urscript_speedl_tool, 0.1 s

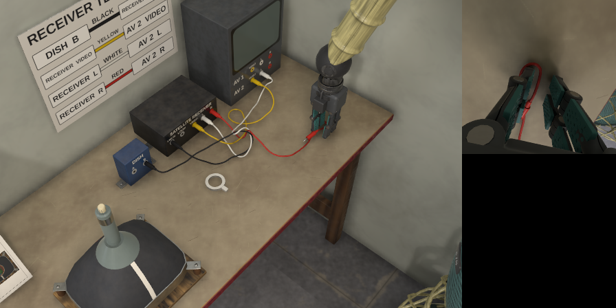R 221 1096 1010, 0 100 0, 76 0 -65, 25. Base. Camera 1119, -2 77 64, 100 3 0

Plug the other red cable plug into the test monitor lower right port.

speedl(in_tool([-0.002, 0.002, 0.002, 0.00, 0.00, 0.00]), a=5)
rq_move(194)
set_base([0.000, 0.000, 0.00])
